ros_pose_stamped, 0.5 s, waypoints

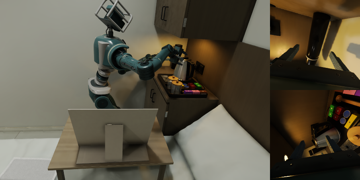R 504 -304 1167, 88 24 -41, -39 -11 -91, 70. L 678 169 1036, 100 -9 0, 9 100 1, 104. Base. Camera -287 -1289 1494, 35 82 -45, 93 -36 7
right_pose: {position: {x: 0.5045, y: -0.3038, z: 1.1674}, orientation: {x: -0.669, y: 0.506, z: -0.331, w: 0.433}}
right_gripper: {position: 0.0704}
left_pose: {position: {x: 0.6780, y: 0.1688, z: 1.0359}, orientation: {x: 0.036, y: 0.708, z: -0.028, w: 0.705}}
left_gripper: {position: 0.1038}
base: {forward: 0.0000, left: 0.0000, turn_left: 0.000}

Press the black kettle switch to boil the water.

finished: true
